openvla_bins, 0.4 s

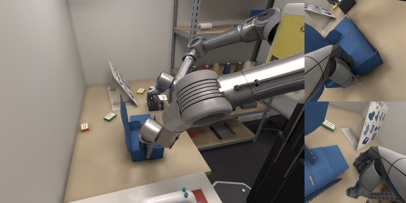R 16 28 1071, 13 84 52, -61 -34 71, 65, tips 12 10 134, 25 91 135, 6 91 135, -11 92 131. L -24 265 842, -6 94 33, 21 34 -92, 8, tips 17 -39 134, 22 -63 134, 6 -64 133, -11 -64 130. Base. Camera 700, 0 -86 -51

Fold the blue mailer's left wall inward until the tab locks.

128 128 128 128 128 128 159 128 128 128 128 128 128 128 128 128 128 128 128 131 94 105 135 127 127 57 126 137 129 127 120 129 128 121 129 128 122 128 128 128 128
